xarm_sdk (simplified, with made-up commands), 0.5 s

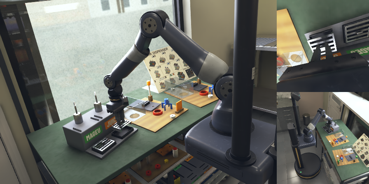R 530 217 78, 0 0 -100, -23 97 0, 17. Base. Camera -348 718 620, 75 -55 -37, -62 -77 -13
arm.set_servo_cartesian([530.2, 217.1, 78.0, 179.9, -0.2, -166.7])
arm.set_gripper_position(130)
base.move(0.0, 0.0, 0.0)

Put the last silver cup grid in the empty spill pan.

arm.set_servo_cartesian([530.0, 217.9, 58.0, 179.7, 0.3, -166.7])
arm.set_gripper_position(0)
base.move(0.0, 0.1, 0.0)
